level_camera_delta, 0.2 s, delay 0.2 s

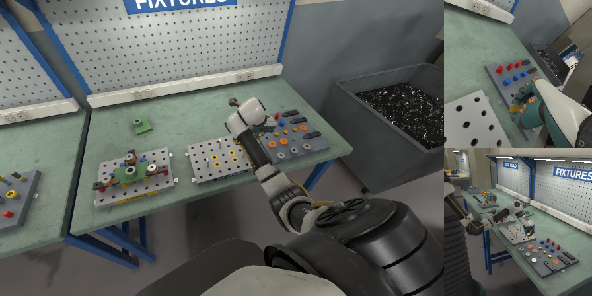R 159 580 562, 0 100 0, 69 0 72, 12, tips 15 33 124, 23 61 126, 6 60 125, -10 41 57, -21 41 52. Base. Head -30 50. Camera 1535, 0 77 64, 100 0 0

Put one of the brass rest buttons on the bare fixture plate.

R433500444500439501488t502516495i499492497m500493497r499501500l500501500 B500500500
